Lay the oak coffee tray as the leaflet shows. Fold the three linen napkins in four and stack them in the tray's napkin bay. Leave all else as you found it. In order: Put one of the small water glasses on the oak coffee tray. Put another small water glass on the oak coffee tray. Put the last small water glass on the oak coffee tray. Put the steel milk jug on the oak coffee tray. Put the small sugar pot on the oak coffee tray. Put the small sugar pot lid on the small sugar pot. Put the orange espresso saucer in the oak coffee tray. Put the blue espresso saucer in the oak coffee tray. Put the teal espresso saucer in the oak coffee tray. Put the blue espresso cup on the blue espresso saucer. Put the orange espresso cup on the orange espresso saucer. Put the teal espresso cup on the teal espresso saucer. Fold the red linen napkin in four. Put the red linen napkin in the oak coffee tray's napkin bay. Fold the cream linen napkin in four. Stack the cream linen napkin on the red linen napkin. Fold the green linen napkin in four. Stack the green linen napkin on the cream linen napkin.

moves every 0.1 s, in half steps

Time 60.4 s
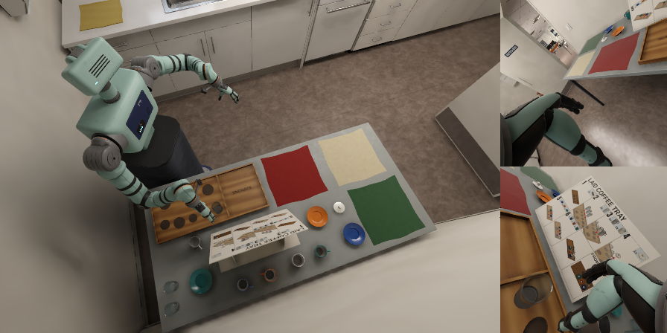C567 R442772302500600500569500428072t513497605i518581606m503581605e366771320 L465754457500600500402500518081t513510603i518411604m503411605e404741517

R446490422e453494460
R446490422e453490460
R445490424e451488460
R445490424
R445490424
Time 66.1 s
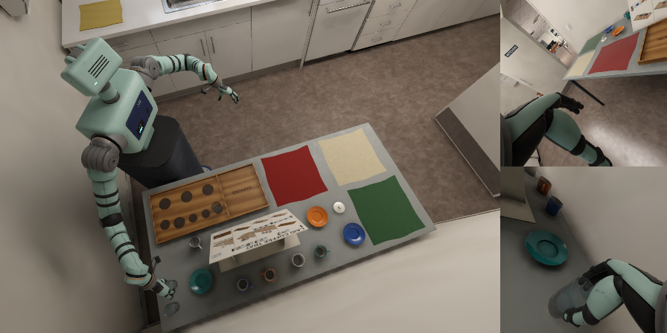C567 R402788224500600500569500428043t513508604i518564606m503563606e338757295 L465754457500600500402500518081t513510603i518411604m503411605e404741517

R495438513500502502500
R498436530
R500446551
R501458569
R503466582
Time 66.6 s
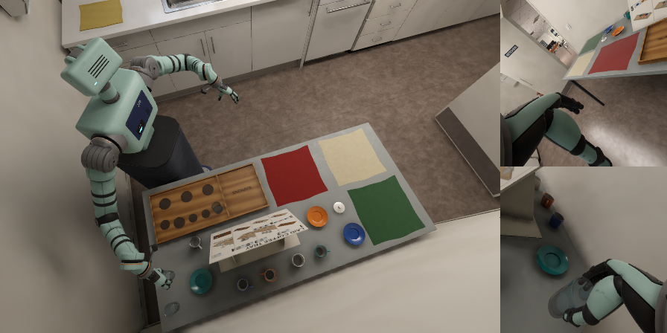C567 R402774237499600499568500427043t513508604i518563606m503563606e333757295 L465754457500600500402500518081t513510603i518411604m503411605e404741517

R504470588
R504472588e487516524
R504472588e492514523
R504472588e493512517
R510478585e499510514
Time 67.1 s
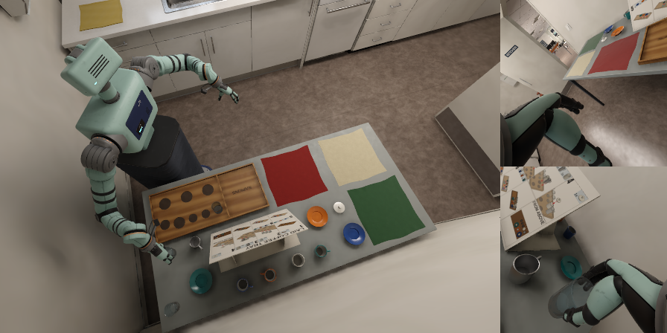C567 R404767261499600499568499427043t513508604i518563606m503563606e329761302 L465754457500600500402500518081t513510603i518411604m503411605e404741517

R521486583e512512512
R531492581e524514513
R542502577e536520513
R549504576e546522517
R549506574e551522522
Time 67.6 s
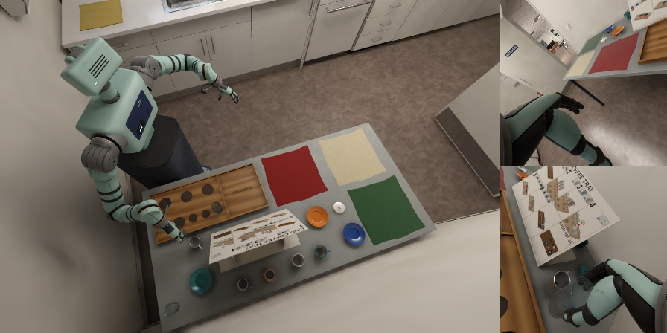C567 R415767283499600499568500427043t513508604i518563606m503563606e337765306 L465754457500600500402500518081t513510603i518411604m503411605e404741517

R549506574
R547506574t502515499i499491498m501493498
R547506574
R547508574
R545520565
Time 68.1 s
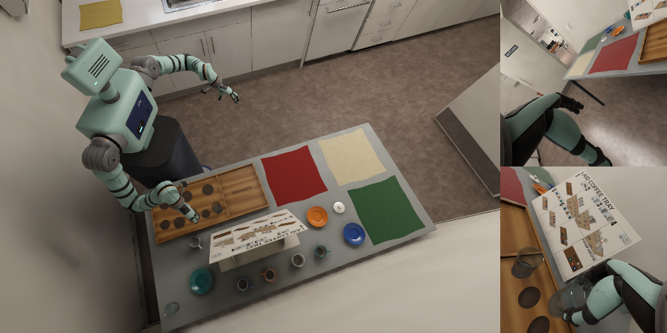C567 R428771303499600499568500427043t514507605i518563605m503562606e352771315 L465754457500600500402500518081t513510603i518411604m503411605e404741517

R541538553
R530550534
R519552520e485494481
R508546510
R500534500
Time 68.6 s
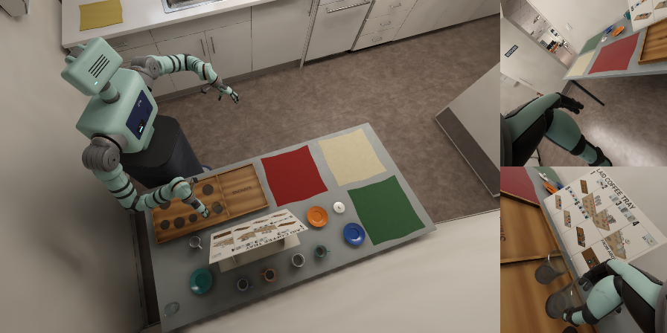C567 R435784310499600499568500427043t514507605i518563605m503562606e353770315 L465754457500600500402500518081t513510603i518411604m503411605e404741517

R498520498
R498506500
hold
Rt499516498m500494498
hold
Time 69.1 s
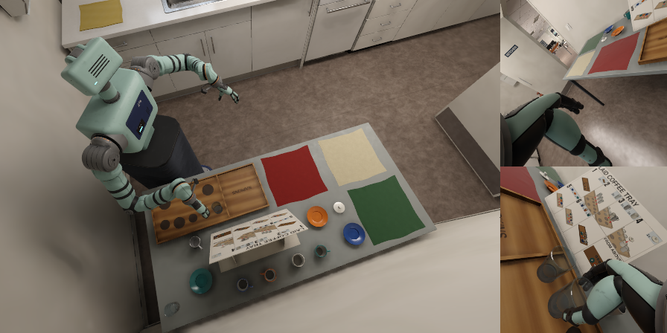C567 R435786310499600500568500427043t514507604i518563605m503562605e351770314 L465754457500600500402500518081t513510603i518411604m503411605e404741517

hold
hold
R498498498
hold
hold
hold
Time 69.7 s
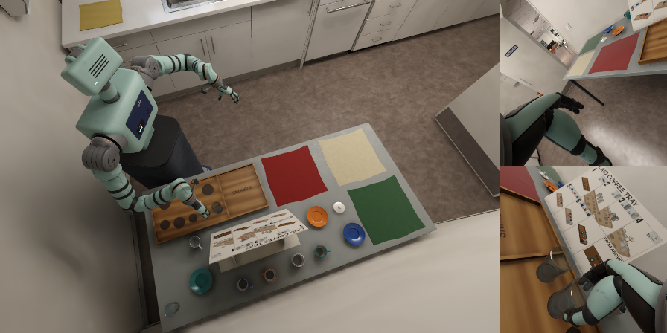C567 R435786310499600500568500427043t513508604i518563605m503562605e351770314 L465754457500600500402500518081t513510603i518411604m503411605e404741517

R496498497
R497500495
R499500496
R498502498
R498502500
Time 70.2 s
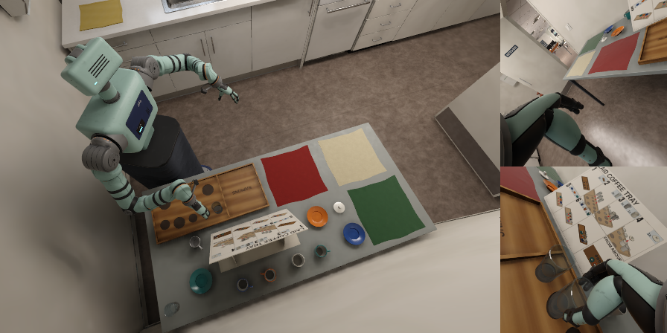C567 R435787309499600500568500427043t513508604i517563605m503562605e351770313 L465754457500600500402500518081t513510603i518411604m503411605e404741517

R498502500
R498502500
R498504500
R496504499
R496504499
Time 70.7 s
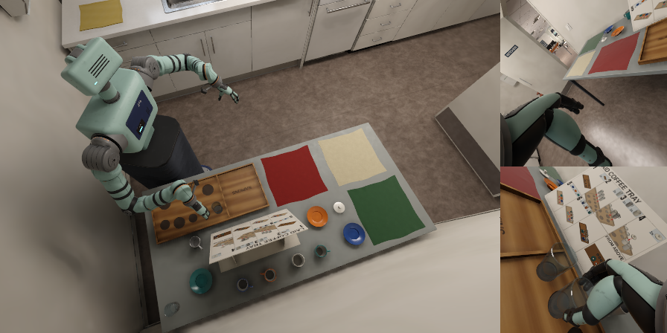C567 R435789309499600500568500427043t513508604i518563605m503562605e350770313 L465754457500600500402500518081t513510603i518411604m503411605e404741517

R498502500
R500502500
hold
R498498500
hold
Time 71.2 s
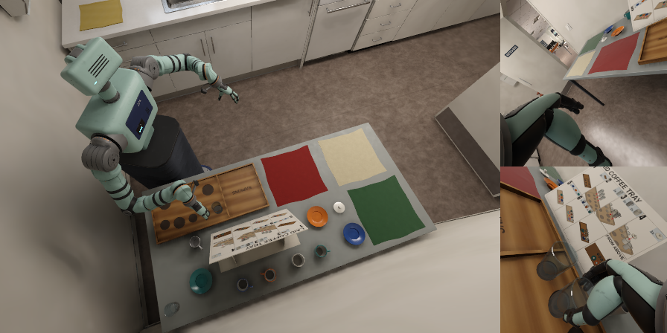C567 R435789309499600499568500427043t513507604i517563605m503562605e350770313 L465754457500600500402500518081t513510603i518411604m503411605e404741517

R500498500
hold
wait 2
Rt502515499
Rt501507500i500496499m500497499
Rt500499500i500501500m500501500
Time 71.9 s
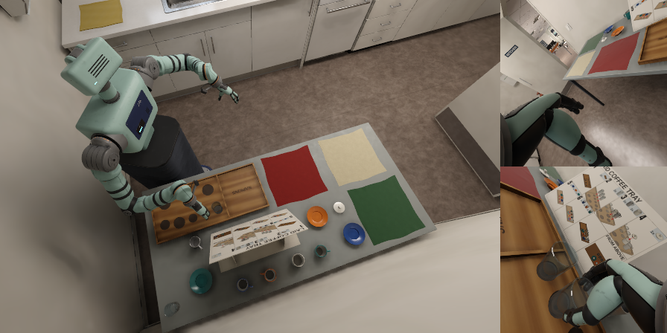C567 R435789309499600500568500427043t513507604i517563605m503562605e350770313 L465754457500600500402500518081t513510603i518411604m503411605e404741517

hold
Rt500499500i500502500m500502500
Rt500498500i500502500m500502500
Rt500497500i500504500m500504500
Rt500492500i500511500m500512500
Rt500489500i500516500m500517500
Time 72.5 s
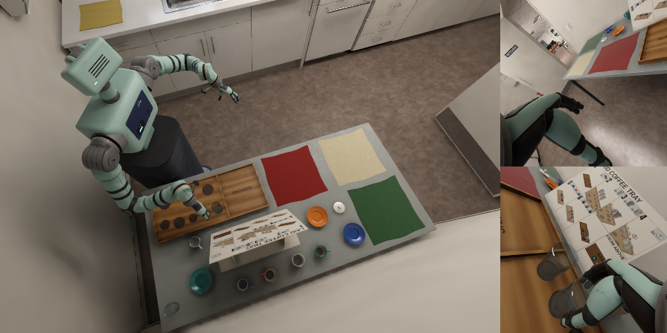C567 R435789309499600500568500427058t513500604i518571605m503571605e350770313 L465754457500600500402500518081t513510603i518411604m503411605e404741517

Rt500493500
Rt500499500m501508500
hold
hold
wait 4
R498488502
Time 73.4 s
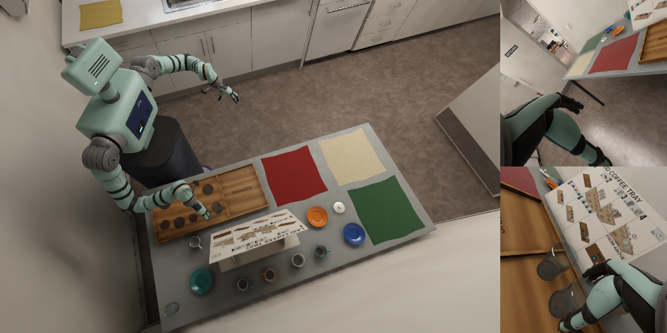C567 R435789309499600500568500427072t513497605i518582605m504582605e350770313 L465754457500600500402500518081t513510603i518411604m503411605e404741517

R498472502
R496454497
R496438497
R493438484
R483450462500504500500e511496494
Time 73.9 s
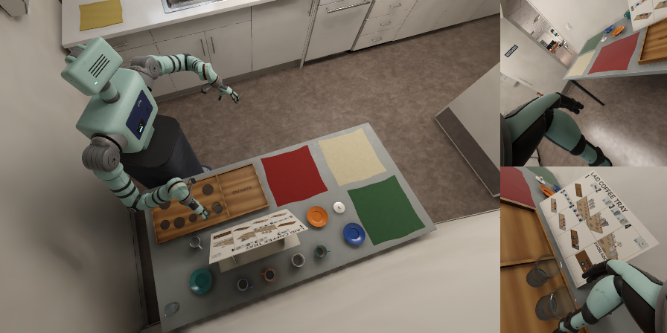C567 R434776306500600500568500427072t513497605i518582605m504582605e355771317 L465754457500600500402500518081t513510603i518411604m503411605e404741517

R475466440500506500500
R468482423500508500500
R465490416500508500500
R465492414500508500500
R467490414500508500500e465478459
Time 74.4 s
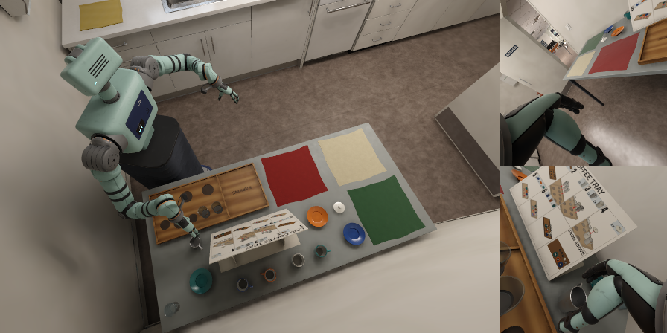C567 R426772285500600501563501422072t513497605i518582605m504582605e349767308 L465754457500600500402500518081t513510603i518411604m503411605e404741517

R465490416498508500500e465476461
R465490416498510500500e468478467
R465490416500510498500
R467492416500508498500
R471494417498506500500
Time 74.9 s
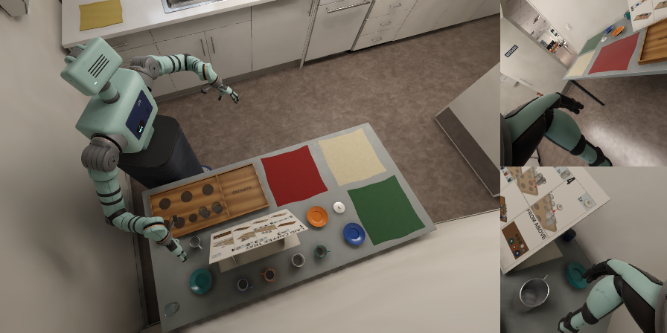C567 R417770261500600502556501417072t513497605i518582605m504582605e341761299 L465754457500600500402500518081t513510603i518411604m503411605e404741517

R476498414
R480504413
R484508413
R484508413
R484506413
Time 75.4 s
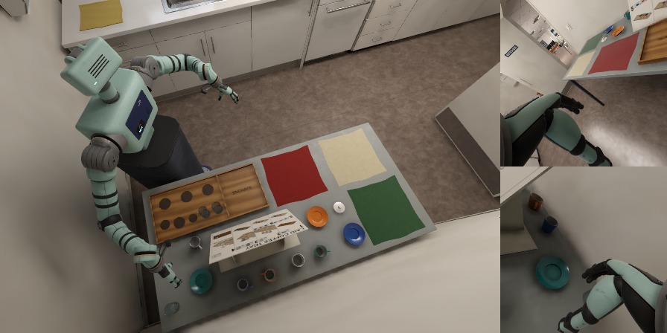C567 R412772237500600501556501417072t513497605i518582605m504582605e339754292 L465754457500600500402500518081t513510603i518411604m503411605e404741517

R484506413
R486506414
R486506414
R486508414
R486508414
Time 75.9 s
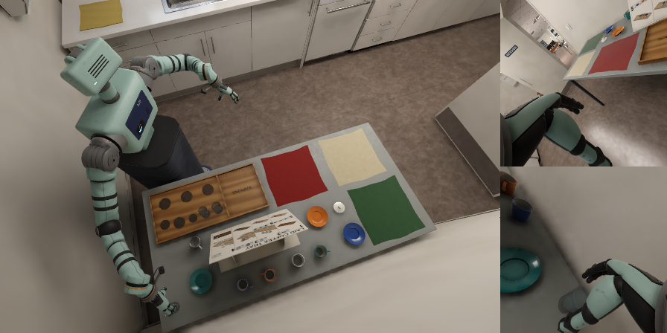C567 R408775212500600502556501417072t513497605i518582605m504582605e344746284 L465754457500600500402500518081t513510603i518411604m503411605e404741517

R487520428
R491540451
R495552475
R497556493
R500548502
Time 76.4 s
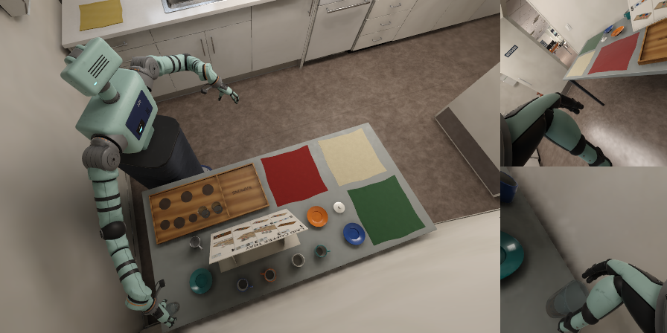C567 R407788202500600501556501417072t513497605i518582605m504582605e352742281 L465754457500600500402500518081t513510603i518411604m503411605e404741517

R499536504
R499522504
R500506502
R500498502
hold
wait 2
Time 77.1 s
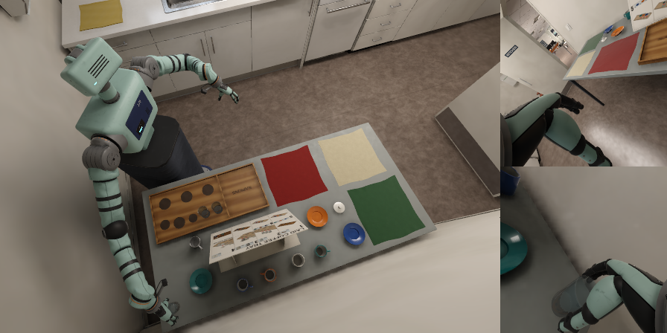C567 R407793202500600501556500417072t513497605i518582605m504582605e353743282 L465754457500600500402500518081t513510603i518411604m503411605e404741517

hold
R499496504
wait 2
Ri500499500
R496494501t500505500i500494500m500495500
hold
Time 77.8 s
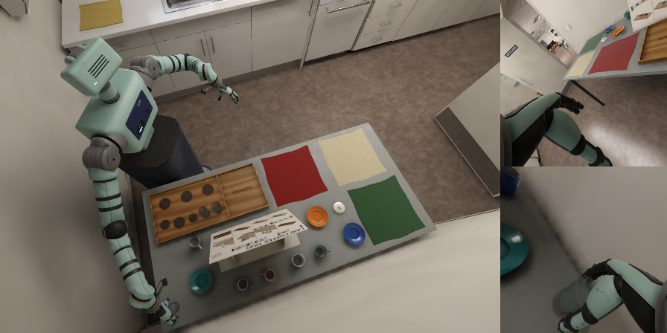C567 R407792202500600501556500417071t513498605i518580605m504581605e353743282 L465754457500600500402500518081t513510603i518411604m503411605e404741517

R496496501i500495500
Rt500504500i500494500m500495500
Rt500504500i500494500m500495500
Rt500505500i500495500m500495500
Rt500504500i500495500m500495500
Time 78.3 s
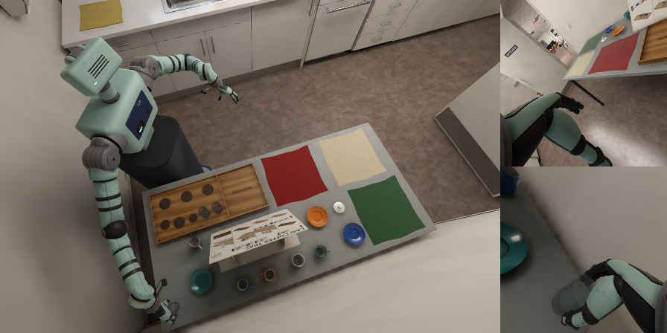C567 R406792202500600501556500417055t513505605i517571605m504573605e353743282 L465754457500600500402500518081t513510603i518411604m503411605e404741517

Rt500504500i500495500m500495500
Rt500504500i500495500m500495500
Rt500504500i500495500m500495500
Rt500504500i501500500m500495500
Rt500499500i500501500m500495500
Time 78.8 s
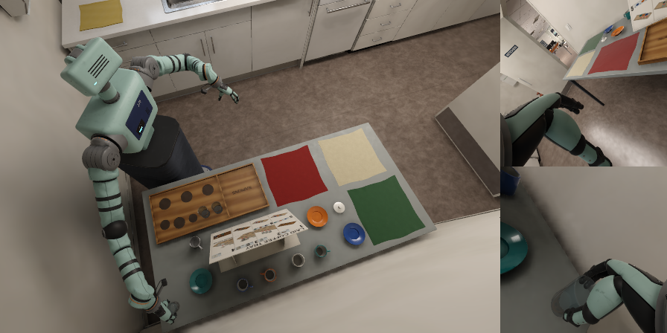C567 R406792202500600501556500417046t513508605i518566605m504566606e353743282 L465754457500600500402500518081t513510603i518411604m503411605e404741517

Rt500501500i500499500m500499500
Rt500507499i500495499m500498499
Rt500514499i500491499m500497499
Rt500515499i500491499m500496499
Rt501515499i499490499m500494499
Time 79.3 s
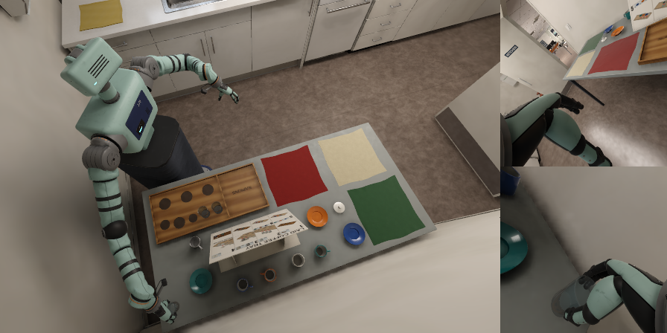C567 R406792202500600501556500417043t513510604i518565605m504566605e353743282 L465754457500600500402500518081t513510603i518411604m503411605e404741517

hold
R500492502t501515498
R497478504
R497460507
R495444513
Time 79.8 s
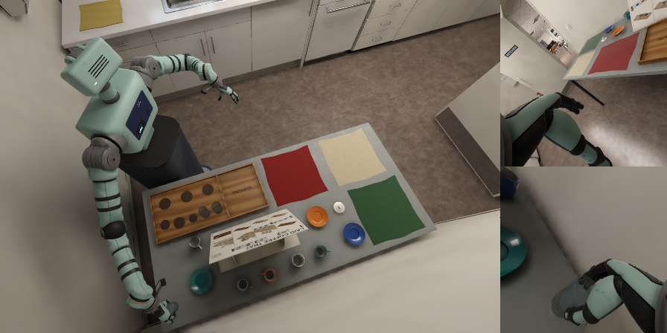C567 R406788203500600500556500417043t513510605i517565605m504565605e351743282 L465754457500600500402500518081t513510603i518411604m503411605e404741517

R496436524
R493444546500498500500
R491460570500494500500
R488472585502492500500
R488478593502492500500
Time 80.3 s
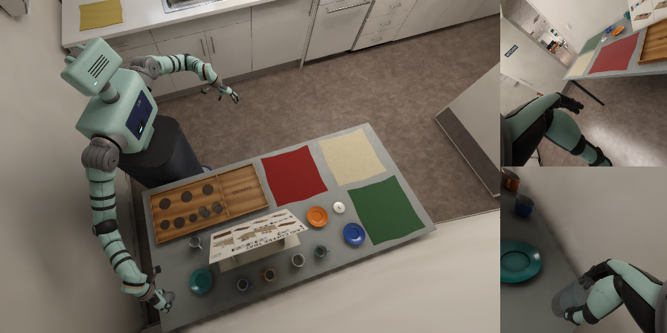C567 R405776217500600500559500419043t513510605i517565605m504565605e339747285 L465754457500600500402500518081t513510603i518411604m503411605e404741517

R490480594502492500500e455528534
R490480594502490500500
R488482593502490500500
R488482593502492500500
R490482594502492500500
